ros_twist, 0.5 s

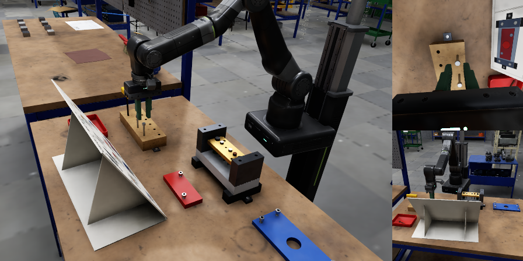R 668 18 122, 0 0 -100, 99 15 0, 22. Base. Camera 881 934 624, -35 -78 -51, -93 37 6

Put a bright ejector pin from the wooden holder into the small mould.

twist: {linear: {x: 0.001, y: -0.001, z: -0.049}, angular: {x: 0.00, y: 0.00, z: 0.00}}
gripper: {position: 0.022}
cmd_vel: {linear: {x: 0.000, y: 0.000}, angular: {z: 0.000}}
